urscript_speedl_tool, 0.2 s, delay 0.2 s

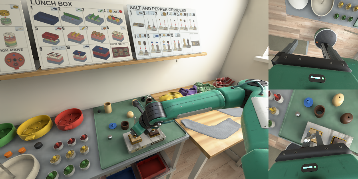R 2 478 393, -39 87 31, 62 0 78, 20. L -460 233 28, 0 100 0, 93 0 37, 110. Base. Head -22 30. Camera 569, 0 50 86, 100 0 0

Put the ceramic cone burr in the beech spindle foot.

speedl(in_tool([-0.011, 0.002, 0.014, 0.00, 0.00, 0.00]), a=5) # right
rq_move(255) # right
speedl(in_tool([0.000, 0.000, 0.000, 0.00, 0.00, 0.00]), a=5) # left
rq_move(0) # left
set_base([0.000, 0.000, 0.00])
set_head([0.00, 0.00])
